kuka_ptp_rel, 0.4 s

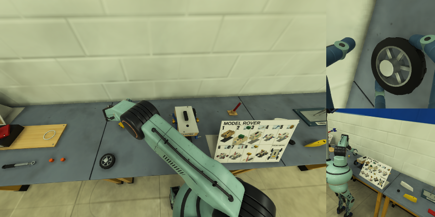R joints -47 68 61 -71 47 -66, 616 428 89, 72 -19 -66, -64 18 -75, 90, tips 0 -50 147, 49 26 147, -48 26 146. Torso joints 322. Base. Camera 44 205 767, 62 -4 -78, -7 -100 0

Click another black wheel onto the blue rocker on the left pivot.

PTP_REL {A1 0.28, A2 -3.72, A3 6.10, A4 0.36, A5 4.55, A6 -10.39}
GRIP(75.1)
SET_index({index_x -4.2, index_y 0.0, index_z -0.9})
SET_middle({middle_x 4.2, middle_y -0.1, middle_z -1.0})
